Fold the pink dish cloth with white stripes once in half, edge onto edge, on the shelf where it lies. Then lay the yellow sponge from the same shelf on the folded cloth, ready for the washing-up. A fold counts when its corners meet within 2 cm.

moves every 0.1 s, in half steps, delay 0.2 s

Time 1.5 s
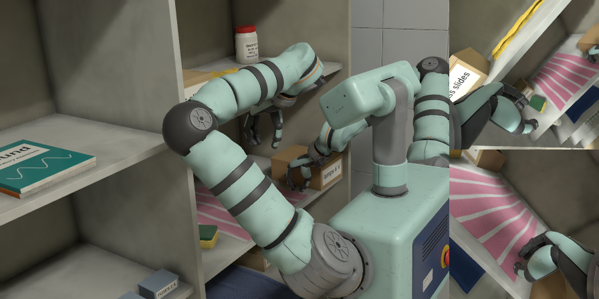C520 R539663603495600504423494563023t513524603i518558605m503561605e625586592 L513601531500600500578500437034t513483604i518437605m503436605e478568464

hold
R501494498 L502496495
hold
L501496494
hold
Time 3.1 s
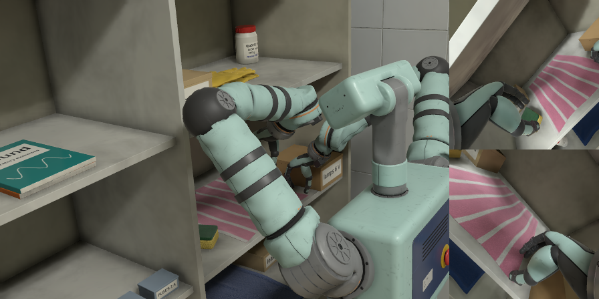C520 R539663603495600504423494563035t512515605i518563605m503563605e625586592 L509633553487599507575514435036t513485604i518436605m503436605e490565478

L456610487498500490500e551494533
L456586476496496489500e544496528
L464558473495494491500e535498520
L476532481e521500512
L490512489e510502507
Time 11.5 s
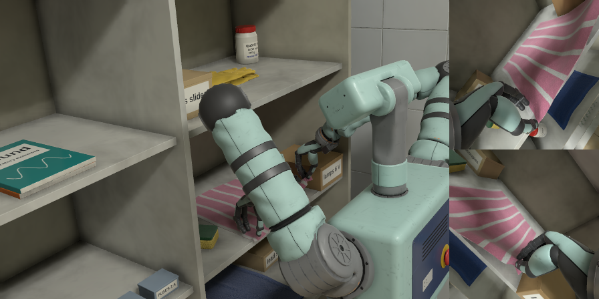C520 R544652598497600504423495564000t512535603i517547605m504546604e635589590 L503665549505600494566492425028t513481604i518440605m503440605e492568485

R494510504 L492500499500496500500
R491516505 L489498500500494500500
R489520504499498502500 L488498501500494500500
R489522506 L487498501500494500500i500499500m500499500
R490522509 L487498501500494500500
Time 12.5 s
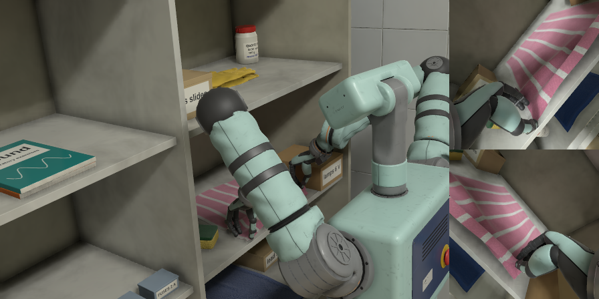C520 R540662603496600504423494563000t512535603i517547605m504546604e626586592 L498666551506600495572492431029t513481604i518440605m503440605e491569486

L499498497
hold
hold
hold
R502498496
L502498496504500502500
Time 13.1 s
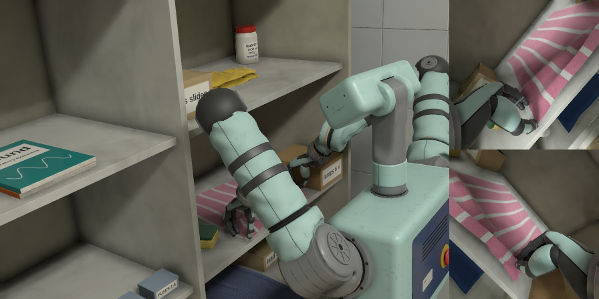C520 R539663603495600504423494563000t512535603i517547605m504546604e624585592 L497666551506600495573492432029t513481604i518440605m503440605e491569486

L502500495508498508500
L502500495510496511500
L504500495511496514500
L503500497510498511500
hold
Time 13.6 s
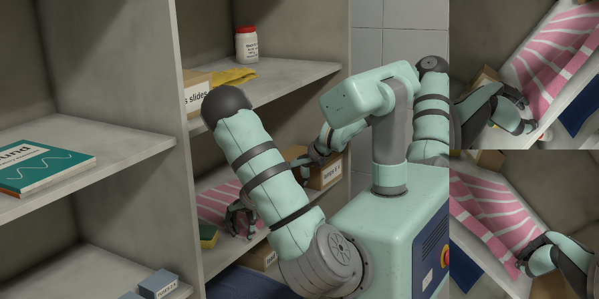C520 R539663603495600504423494563000t512535603i517547605m504546604e624585592 L497666551498600502574503433029t513481604i518440605m503440605e495568488

hold
hold
hold
Lt501501501
L499500497500498500500
L499502497
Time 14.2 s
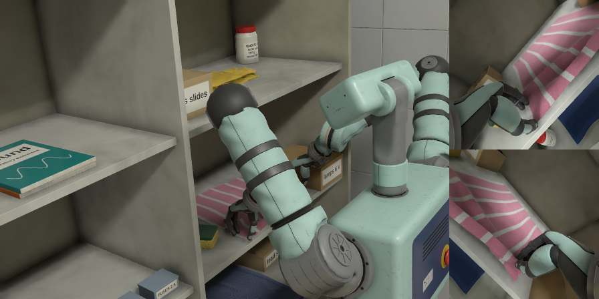C520 R539663603495600504423494563000t512535603i517547605m504546604e624585592 L497666551496600504574506433029t512481604i518440605m503440605e496568489

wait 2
L501502498t502501500
hold
Lt501497500i500504500m500504500
Lt501495500i500502500m500501500
Lt501490498i500505499m500502499
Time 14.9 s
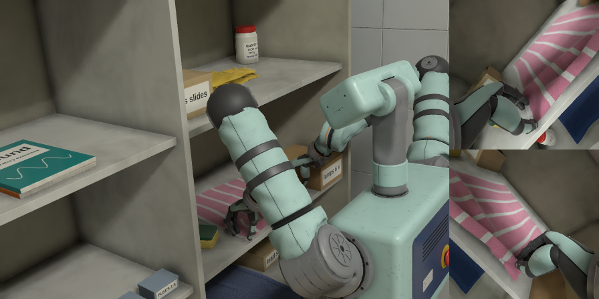C520 R539663603495600504423494563000t512535603i517547605m504546604e624585592 L497666551496600504575505434028t512481604i518440605m503440605e496568489

Lt502485496i500507498m500503499
R499496497 Lt502486496i500507498m500504499
Li500505499
Li500503500m500503500
L500498496t500498500
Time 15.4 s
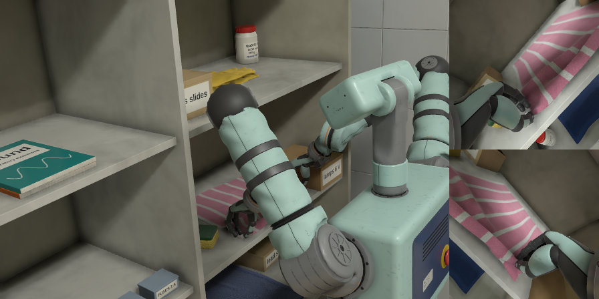C520 R539663603495600504423494563000t512535603i517547605m504546604e624585592 L497667551496600504575505434007t514466601i518449603m503445604e496568489

L500500496t499501501
L502500496t499503502i500499500
L502502496t499504502i500498501
Lt499505502m500499501
Li500497501
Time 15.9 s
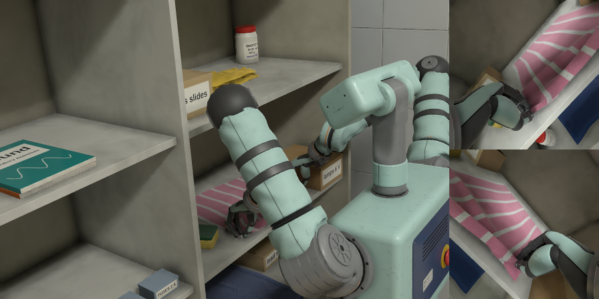C520 R539663603495600504423494563000t512535603i517547605m504546604e624585592 L497667551496600504575506434007t513467602i517449604m503446605e496568489

Lt500505502i500497501
L499504497t500501501i500500501m500501500
Lt500497499i500503499m500503499
Lt501494498i500505499m500504499
L499502497t500495499i500504499
Lt500495499i500504500
L500502496t500495498i500504499
Lt500494498i500504499m500502500
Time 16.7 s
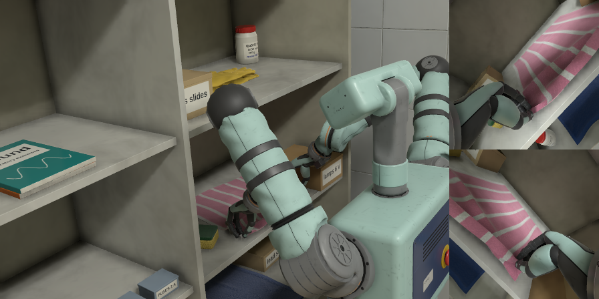C520 R539663603495600504423494563000t512535603i517547605m504546604e624585592 L497667551496600504575506434001t513465602i518452604m503450604e496568489

Lt500493498
hold
Li499505498m500503499
Li499506498
Lt501493497
hold
R502492496 L502496495
R503484493 L503484493
R507478490498498499500 L507470490499500497500
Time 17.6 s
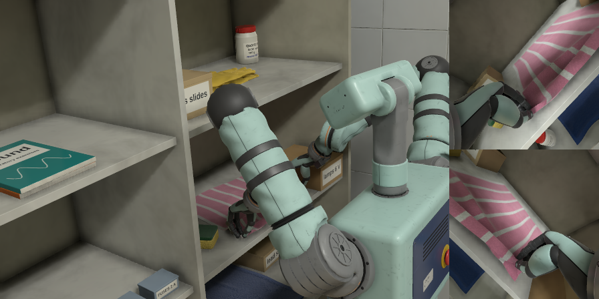C520 R539663603495600504423494563000t512535603i517547605m504546604e625585592 L497667551496600504575506434000t513464602i517452604m503451604e496568489

R512474488 L510458487497500497500
R514466484 L514452484497498497500
R517460481 L517450481497498497500
R521452478501502498500e538522497 L521446478498498495500
R526442472 L523438473497498492500
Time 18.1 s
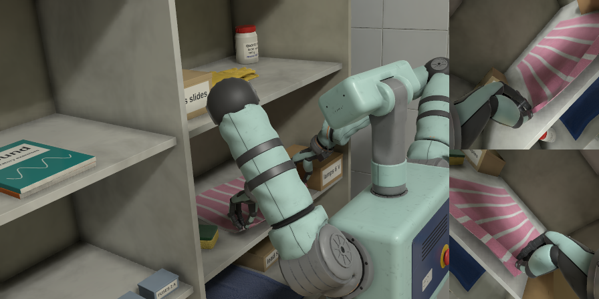C520 R542656601496600504422494563000t512535603i517547605m504546604e633588590 L500657548498600502576503435000t513464602i517452604m503453604e497562480

R530434467502500496500 L527434468497496492500
R533430464e534514489 L530432467497496492500e488488449
R532436466502500496500e531484464 L529438469496496494500e479496458
R526446472 L523450473496498494500e481500470
R517464481 L515468481498498495500e484502482
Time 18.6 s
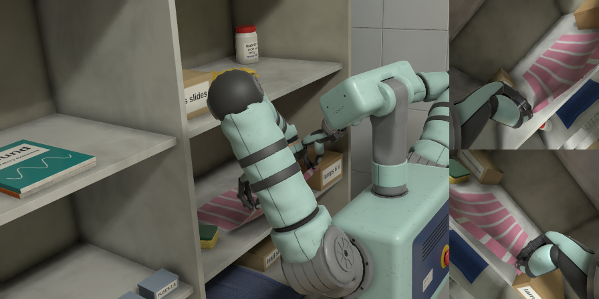C520 R550638592497600505422495563000t512535603i517547605m504546604e643593587 L508639540505600500578496437000t513464602i517452604m503453603e495558466

R506482492 L506486492
L500496500498500499500
hold
hold
L500498496
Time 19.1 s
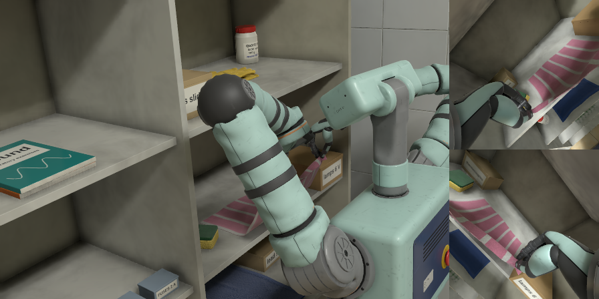C520 R552634590498600505422495563000t512535603i517547605m504546604e645591583 L510635538508600498578493438000t513464602i517452604m503453603e493558464

hold
hold
hold
R501498498
hold
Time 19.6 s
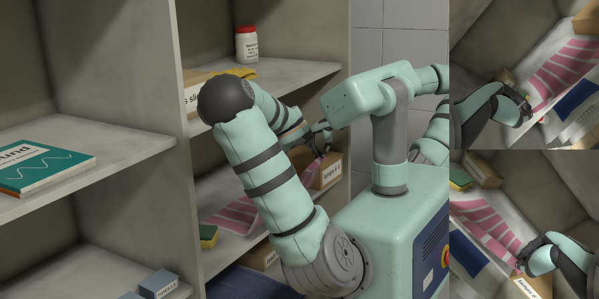C520 R552634590498600505423496563000t512535603i517547605m504546604e645591583 L510635538508600498578493438000t513464602i517452604m503453603e493558464

hold
R500496496
hold
hold
hold
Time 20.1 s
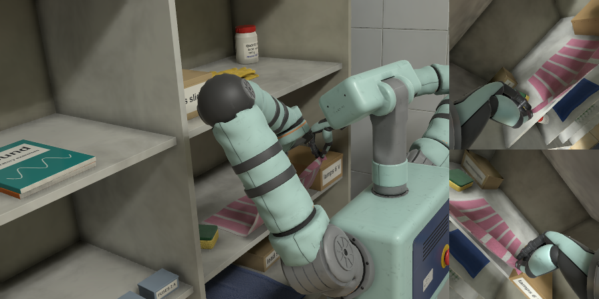C520 R553634590498600505423496563000t512535603i517547605m504546604e646591583 L510635538508600498578493438000t513464602i517452604m503453603e493558464

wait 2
Le486508502
Le473518508
R496498500502502501500 L492500503501500503500e474518510
R487506514506504501500 L478506519505502509500e487512518
R479514528513506501500 L465512535507506514500
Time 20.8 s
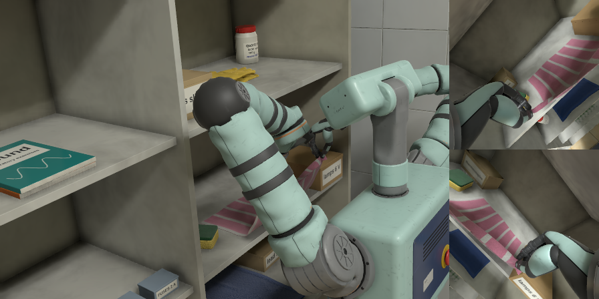C520 R553634590498600505423495563000t512535603i517547605m504546604e645591583 L510635538507600498578493438000t513464602i517452604m503453603e489561465

R472520538515508505500 L455516548509508519500
R470522539517508505500 L451520551512506523500
R469524536518506504500 L453522547514504524500
R467528531520506504500 L458526540514502524500
R467532525522504505500e445472506 L465532530515502526500
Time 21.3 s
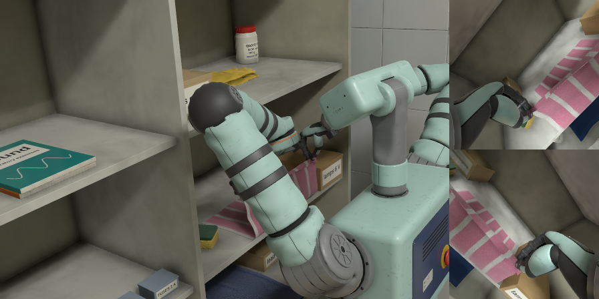C520 R546640601496598517427486567000t512535603i517547605m504546604e636584585 L499640551491599506575510434000t513464602i517452604m503453604e489564475

R469536521521502507500e444494523 L469536526516500527500
R472540525521502507500e442506531 L473540525516498529500
R472544525521502507500e437512533 L474544524516498529500
R472544525519502506500e437518533 L474544524515498526500
R471540522519502506500e440524532 L473542521514496524500
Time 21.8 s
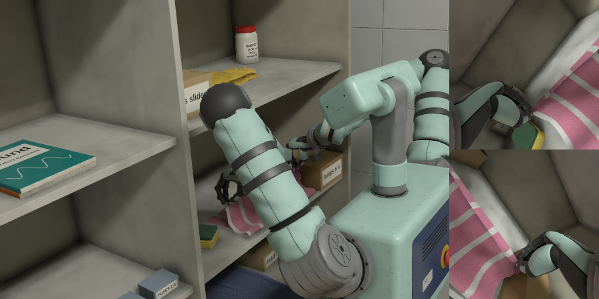C520 R537650609493593536431470565000t512535603i517547605m504546604e619581590 L488650560467592518568537437000t513464602i517452604m503453604e496569490

R471538520517502505500e442530531 L473538521513496521500
R471534520514502504500e452534529 L473532521510498517500
R473522521e466528522 L476520520
R477510518504500502500 L477510516503500503500
R480502515 L481502513
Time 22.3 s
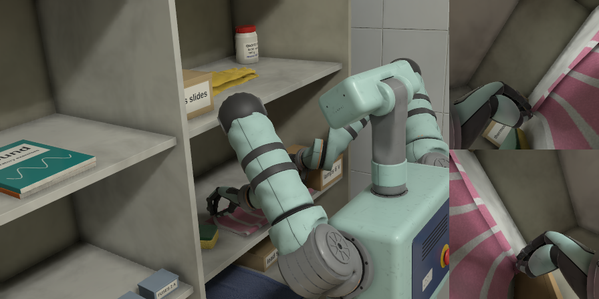C520 R528662616491587549433458562000t512535603i517547605m504546604e604589598 L480661568449582526561556444000t513464602i517452604m503453604e501578503

R486500511t501507498i500493498 L485500509t501494498
R494496504t501500499i501499499m500503500 Lt500501500i500501500m500497501
Rt500491501i501506500m500508501 L499498497t500510502i501495501m500493502
Rt500487502i500510501m500510501 Lt500514502i501492501m500491502
Rt500488502i500510501m500508501
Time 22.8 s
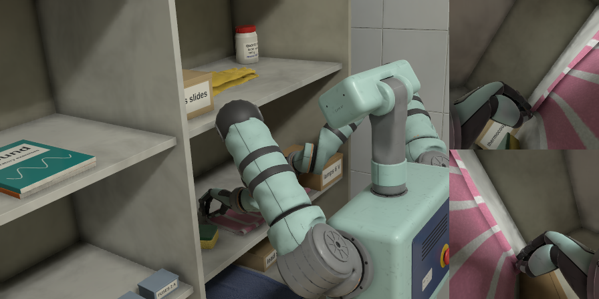C520 R524663620490586550434457561000t513535603i518547604m503547604e601589598 L476662571449581527561557444001t513465602i517452604m503451604e499580504

hold
Ri500502500
Rt500499500
R497496503 L496496498
R488496517 L489496506
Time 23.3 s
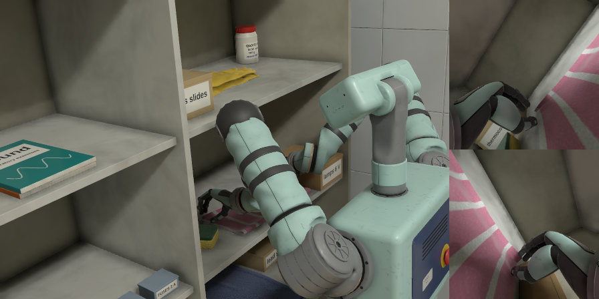C520 R524663620490586550434457561022t513522604i518557605m503556605e601589598 L476662571449581527561557444022t513478604i518444605m503443606e499580504

R479496528 L479496513
R475496532 L474496515
R477496531 L475496511
R485498519 L482498507
R492502508e495512506 L490502502
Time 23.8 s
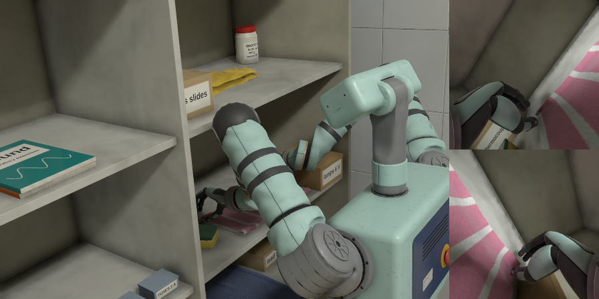C520 R519663627490586550434457561022t513522604i518557605m503556605e598590598 L472662575449581527561557444022t513478604i518444605m503443606e496582504

R499506502e499516508 L498506499
R503506499e498512505 L501506498
R501502498 L499502497
R500494496 L502492495
R505476489 L509476491
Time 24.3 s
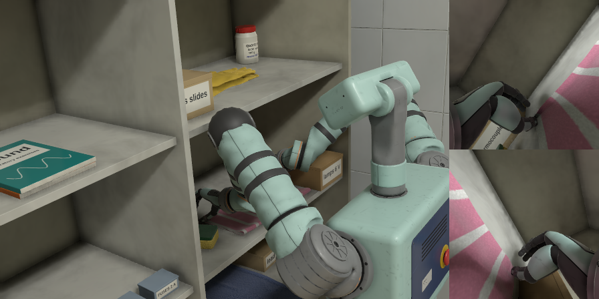C520 R518665630490586550434457561021t513523604i518557605m503556605e598592599 L470664576449581527560557444022t513478604i518444605m503443606e495584505

R510460483 L514462489
R512456479 L519456487
R510464483 L516462488
R507480490 L508480492
R500492496
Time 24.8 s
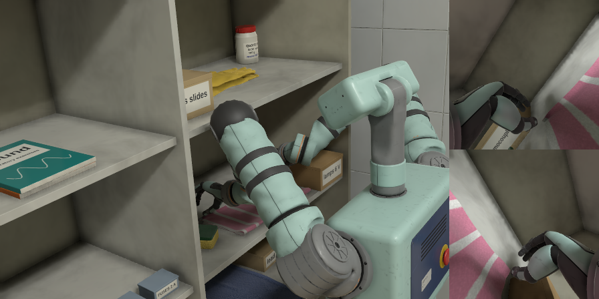C520 R520657627490586550434457561022t513522604i518557605m503556605e603589597 L473656574449581527560557444022t513478604i518444605m503443606e498577500

hold
hold
hold
R502496495
R503494493 L502494495
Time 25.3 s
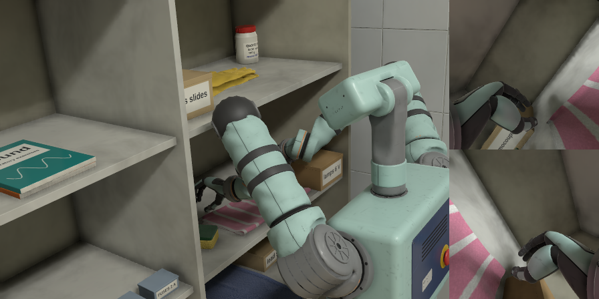C520 R520656627490586550434457561022t513522604i518557605m503556605e603589597 L473655574449581527561557444022t513478604i518444605m503443606e498577500

hold
hold
hold
R522478479500496500500 L509490489497508497500t500504500i500496500m500496500
R546456459499492497500 L519482482494518495500t500510500i500490500m500490500
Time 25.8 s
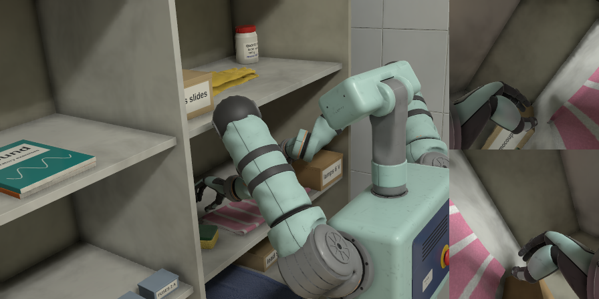C520 R520656626490586550434457561022t513522604i518557605m503556605e603588597 L473655574449581527561557444022t513478604i518444605m503443606e498577500

R560444448500490496500 L527474475492524494500t500515500i500485500m500486500
R565442443500490496500 L529472469491528491500t500518500i500483500m500483499
R560454448497490497500 L530472472489530491500t500518500i500482500m500482499
R549468458491492496500 L527474475487530490500t500518499i500483499m500482499
R541478468483494495500 L521478478486530492500t500513499i500488499m500487500
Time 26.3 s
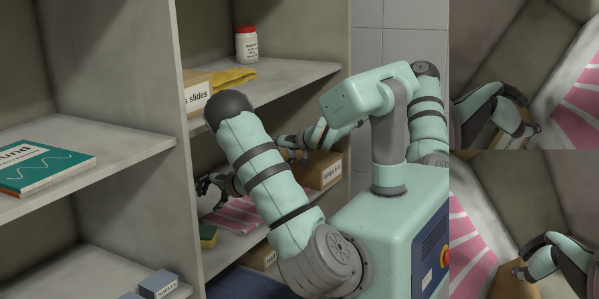C520 R534644615488587549428459556022t513522604i518557605m503557605e627592596 L480650568459586530550549429055t513494605i518426606m503427605e492569488

R536482472474494495500 L516480483487528494500
R534482473469492495500 L509488489486524498500
R536482472469490497500 L504494491484520502500
R542480469473490497500 L496498489482516507500
R552476466478488495500e537558495 L489502484482514512500e505492494
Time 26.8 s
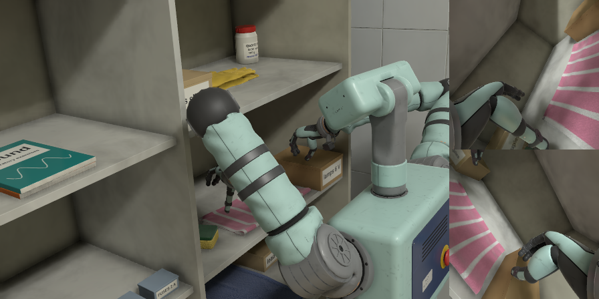C520 R546639606488596525422475557022t513522604i518557605m503557605e642608597 L485646564471592526530534411081t513510603i518413605m503411605e487566477

R568468471485482495500 L483506479480512515500e500496496
R574464476492480494500 L480508476477510518500i500498499e501498498
R549474484495486496500 L477510472475510522500e502498501
R516488494 L476512470476508524500e504500502
R501496498 L474514469479506523500e503500503
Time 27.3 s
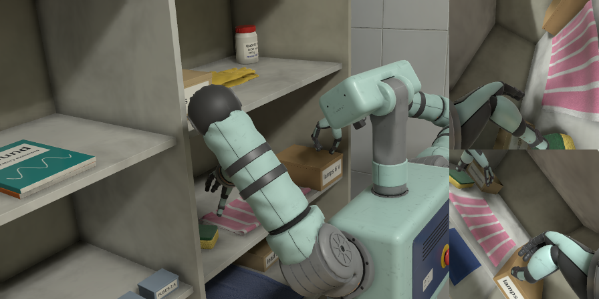C520 R561633599489599512414484548022t513522604i518557605m503557605e652625595 L481648559461591512516520403081t513510603i518413605m503411605e488565476

L474514471479506523500e502502505
L477512472479506522500e501502507
L484510473482506521500e505500509
L486506478486504518500e508498508
L489504484488502512500e504502506
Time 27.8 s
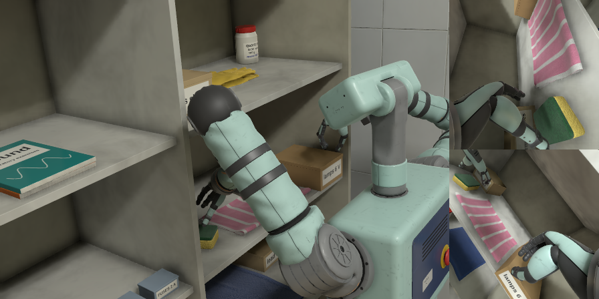C520 R561632599490599511413486548022t513522604i518557605m503557605e652625595 L473652552442581498507502400081t513510603i518415605m503411605e489565477

L494502489e500502504
hold
hold
hold
hold
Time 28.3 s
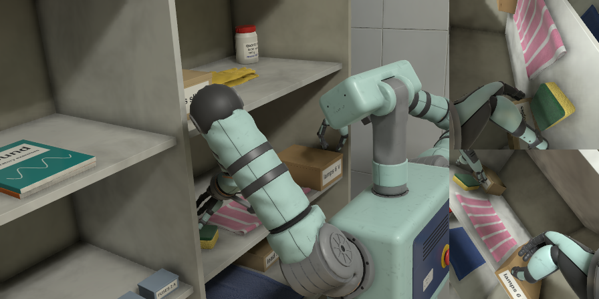C520 R562632599490599511413486548022t513522604i518557605m503557605e652625595 L471653549436577493505495400081t513510603i518415605m503411605e489565477

hold
L501498498
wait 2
L502516496498502510500
L505532498497504521500
L505536498499504517500
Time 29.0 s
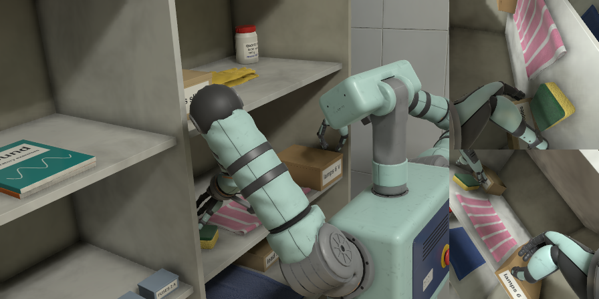C520 R562632599490599511413486548022t513522604i518557605m503557605e652625595 L471655549434574493505495400081t513510603i518415605m503411605e490566480

L503534497499502508500
L502530496499502506500
L500522496
L500512496
hold
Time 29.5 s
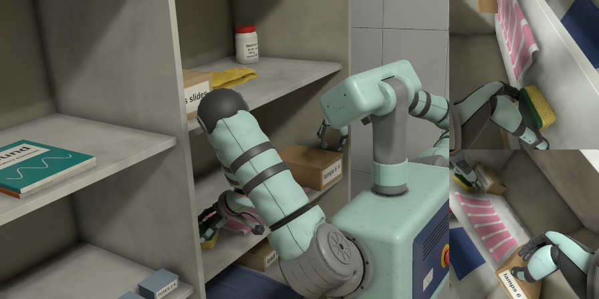C520 R562632599490599511413486548022t513522604i518557605m503557605e652625595 L471664549426567494503494400081t513510603i518415605m503411605e491571489

hold
Lt500498501i500501500m500503500
Lt500493501i500506500m500508500
Lt500489501i500509500m500512500
Lt500488501i500507499m500512500
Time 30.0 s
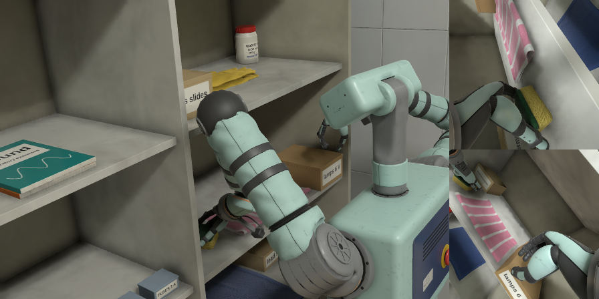C520 R562632599489599511413485548022t513522604i518557605m503557605e652625595 L471665549426567494503494400080t512509604i518417606m503414605e491571489

Li500507499m500505500
Lt501492500i500503500m500505500
Lt501495499i500503500m500505500
Lt500498499
Lt500497500
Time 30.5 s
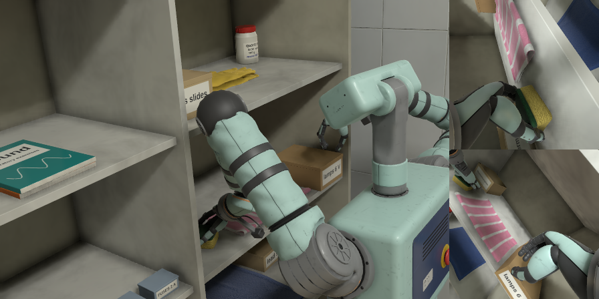C520 R562632599490599511413486548022t513522604i518557605m503557605e652625595 L471665549426567494503494400061t513498605i518425605m503424605e491571489

Lt500498500m501501500
Lt500493500i500505500m501503499
Lt500488500i500508500m500504499
Lt500487500m500505500
Lt500488500i500508500m500506500
Lt500492500i500506500
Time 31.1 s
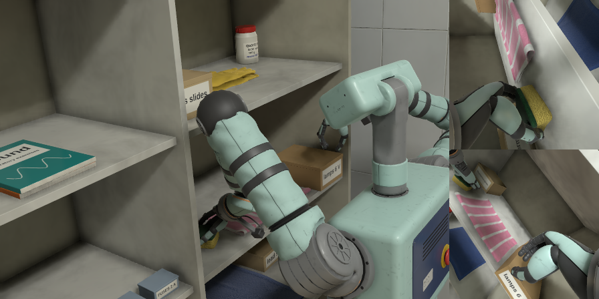C520 R562632599489599511413486548022t513522604i518557605m503557605e652625595 L471665549426567494503494400054t513494604i518429605m503426605e491571489

Lt500495500
Lt500496500i500503500
Lt500497500
Lt500498500i500502500m500503500
Lt500498500i500502500
L497498497t500498500i500501500m500502500
Lt500498500
